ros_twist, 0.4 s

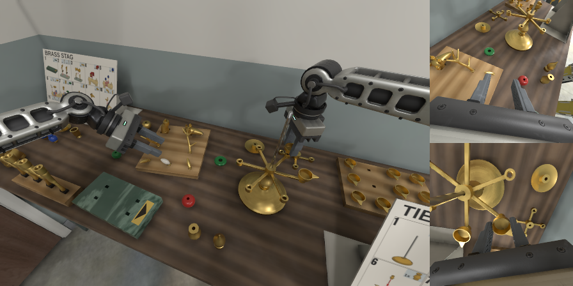R 504 -160 157, 0 -1 -100, 98 20 0, 33. L 453 226 158, 14 -74 -66, -98 -19 0, 42. Base. Head 8 45. Camera 120 11 530, 70 10 -71, 14 -99 0

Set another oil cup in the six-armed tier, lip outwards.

right_twist: {linear: {x: -0.001, y: 0.001, z: -0.024}, angular: {x: 0.00, y: 0.00, z: 0.00}}
right_gripper: {position: 0.024}
left_twist: {linear: {x: 0.000, y: 0.000, z: 0.000}, angular: {x: 0.00, y: 0.00, z: 0.00}}
left_gripper: {position: 0.042}
cmd_vel: {linear: {x: 0.000, y: 0.000}, angular: {z: 0.000}}
head: {pan: 0.00, tilt: 0.00}
